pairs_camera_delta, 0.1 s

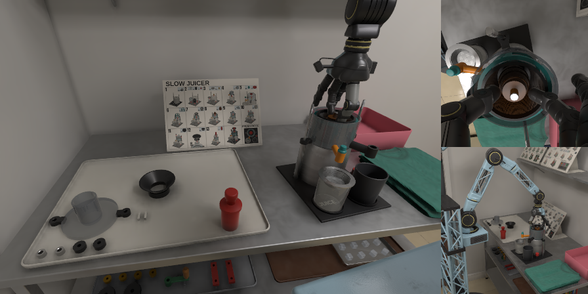R 358 -105 680, -1 85 52, 4 -52 85, 45, tips 0 -35 176, 30 98 174, 0 33 177, -30 99 175. Camera 500, 1 -86 -51

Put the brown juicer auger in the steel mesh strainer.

position x=-6 y=-16 z=-11 grip=+3 thumb thumb_x=+0 thumb_y=-1 thumb_z=+0 index index_x=+0 index_y=+3 index_z=-2 middle middle_x=+0 middle_y=+2 middle_z=+0 ring ring_x=+0 ring_y=+4 ring_z=-2
